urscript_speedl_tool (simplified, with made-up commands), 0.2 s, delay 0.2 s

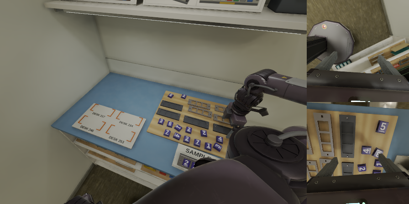R 375 541 348, 0 100 -1, -21 -1 -98, 110. L -209 611 5, -12 99 0, -62 -7 78, 110. Base. Head -34 46. Camera 641, 0 72 69, 100 0 0

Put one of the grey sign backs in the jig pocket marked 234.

right: speedl(in_tool([0.081, -0.063, 0.092, 0.03, -0.01, 0.30]), a=5)
right: rq_move(93)
left: speedl(in_tool([0.000, 0.000, 0.000, 0.00, 0.00, 0.00]), a=5)
left: rq_move(0)
set_base([0.000, 0.000, 0.00])
set_head([0.00, 0.00])
